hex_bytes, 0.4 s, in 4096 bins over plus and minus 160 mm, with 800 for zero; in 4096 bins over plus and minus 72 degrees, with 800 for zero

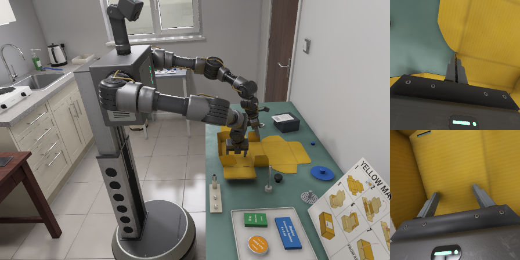R 168 811 1112, 2 93 37, 100 0 -5, 80. L 311 776 1250, 26 96 -1, -4 0 -100, 2. Base. Camera 829, -3 50 87, 100 7 0

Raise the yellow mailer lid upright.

8008008008008008004526DD7F76E17FC7F67FEF7A800800800
